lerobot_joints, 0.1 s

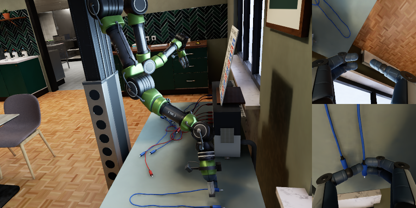R joints 30 17 56 -35 -52 -102, 507 -509 31, 12 7 -99, -3 100 7, 4, tips 0 -10 126, 12 10 129, -12 12 130. L joints 46 -3 121 -34 -95 -115, 316 539 273, 15 5 -99, -46 89 -2, 24, tips 0 21 130, 12 -20 130, -12 -20 130. Torso joints 784. Base. Camera 510 -1214 679, -24 90 -36, 97 21 -11
{"right_j1.pos": 30.5, "right_j2.pos": 16.8, "right_j3.pos": 55.6, "right_j4.pos": -34.8, "right_j5.pos": -51.7, "right_j6.pos": -102.4, "right_grip.pos": 3, "right_thumb_x.pos": 0.0, "right_thumb_y.pos": -10.3, "right_thumb_z.pos": 126.0, "right_index_x.pos": 11.5, "right_index_y.pos": 10.4, "right_index_z.pos": 129.2, "right_middle_x.pos": -11.5, "right_middle_y.pos": 11.6, "right_middle_z.pos": 130.0, "left_j1.pos": 46.2, "left_j2.pos": -3.1, "left_j3.pos": 121.0, "left_j4.pos": -33.9, "left_j5.pos": -94.8, "left_j6.pos": -115.2, "left_grip.pos": 19, "left_thumb_x.pos": 0.0, "left_thumb_y.pos": 21.1, "left_thumb_z.pos": 129.5, "left_index_x.pos": 11.5, "left_index_y.pos": -19.9, "left_index_z.pos": 130.4, "left_middle_x.pos": -11.5, "left_middle_y.pos": -20.0, "left_middle_z.pos": 130.4, "t1.pos": 783.7, "forward.pos": 0.0, "left.pos": 0.0, "turn_left.pos": 0.0}

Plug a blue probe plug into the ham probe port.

{"right_j1.pos": 26.1, "right_j2.pos": 9.0, "right_j3.pos": 74.4, "right_j4.pos": -32.1, "right_j5.pos": -63.3, "right_j6.pos": -105.5, "right_grip.pos": 0, "right_thumb_x.pos": 0.0, "right_thumb_y.pos": -0.6, "right_thumb_z.pos": 120.3, "right_index_x.pos": 11.5, "right_index_y.pos": 1.9, "right_index_z.pos": 124.8, "right_middle_x.pos": -11.5, "right_middle_y.pos": 1.4, "right_middle_z.pos": 124.6, "left_j1.pos": 46.2, "left_j2.pos": -3.1, "left_j3.pos": 120.9, "left_j4.pos": -33.9, "left_j5.pos": -94.7, "left_j6.pos": -115.2, "left_grip.pos": 19, "left_thumb_x.pos": 0.0, "left_thumb_y.pos": 21.4, "left_thumb_z.pos": 129.6, "left_index_x.pos": 11.5, "left_index_y.pos": -19.2, "left_index_z.pos": 130.3, "left_middle_x.pos": -11.5, "left_middle_y.pos": -20.3, "left_middle_z.pos": 130.4, "t1.pos": 783.7, "forward.pos": -0.1, "left.pos": 0.0, "turn_left.pos": 0.0}
